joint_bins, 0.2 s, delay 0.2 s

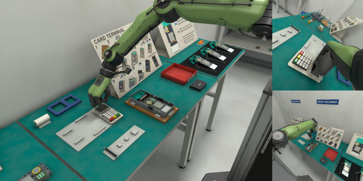R joints -53 91 64 26 91, 349 -643 861, 0 1 -100, 100 1 1, 0, tips 21 44 81, 18 48 125, 6 44 75, -10 40 66. Torso joints 722. Base. Camera 804 -78 1443, -63 -52 -57, -64 77 0

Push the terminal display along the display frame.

128 128 128 128 128 0 128 128 128 128 128 128 128 128 128 128 128 128 126 128 128 128
